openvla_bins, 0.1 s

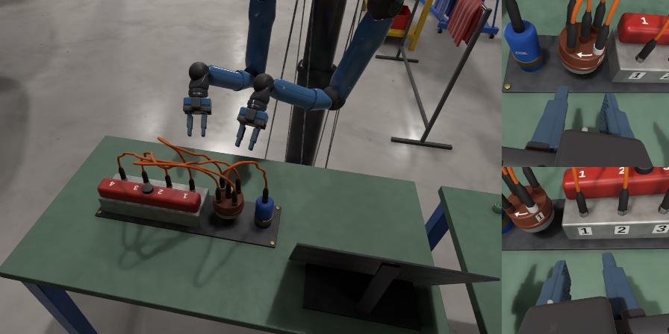R -192 -121 1175, -2 99 -14, -100 -3 -2, 37. L -21 -76 1137, -30 95 -11, -94 -27 23, 37. Base. Camera 930, 3 -72 -70

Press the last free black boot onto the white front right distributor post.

done
